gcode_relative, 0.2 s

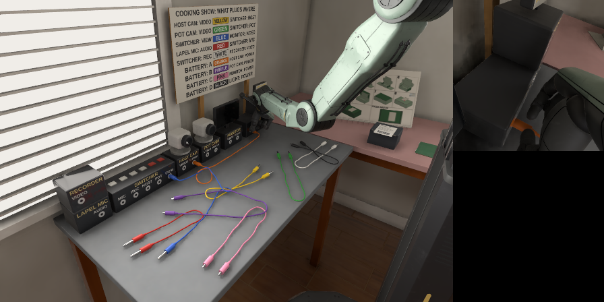R 613 -449 35, 32 6 -94, -10 -99 -10, 8, tips 21 37 129, 24 74 132, 8 54 77, -14 51 69. Base. Camera 56 727 635, 46 -75 -48, -85 -52 1

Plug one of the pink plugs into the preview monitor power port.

G91 G1 X-11.7 Y1.3 Z19.9 A0.0 B0.0 C0.0 S12.5
M100 (thumb) 1.2 2.1 0.1
M100 (index) -0.2 -1.1 0.0
M100 (middle) 0.0 0.6 2.8
M100 (ring) 0.0 -1.6 4.5
